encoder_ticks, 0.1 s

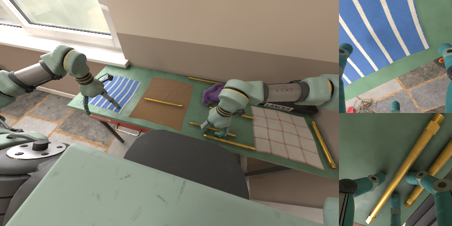R joints 95 30 -108 125 -122 90 72, 378 -105 755, 0 -1 -100, -100 5 0, 40, tips 0 -28 147, 25 14 146, -24 14 146. L joints 37 83 -36 120 -132 115 -94, 347 446 790, 0 0 -100, 0 -100 0, 142, tips 0 82 147, 71 -41 147, -71 -41 147. Torso joints 223. Base. Head 16 56. Camera 93 22 1247, 53 16 -83, 28 -96 0
3124,2390,823,3474,655,3072,2864,40,0,-28,147,25,14,146,-24,14,146,2469,2990,1636,3415,541,3354,982,142,0,82,147,71,-41,147,-71,-41,147,223,0,0,2048,2234,2686

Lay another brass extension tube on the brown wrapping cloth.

3124,2389,822,3474,654,3072,2865,35,0,-23,147,21,12,146,-21,12,146,2470,2990,1636,3415,541,3354,982,142,0,82,147,71,-41,147,-71,-41,147,223,0,0,2048,2234,2686
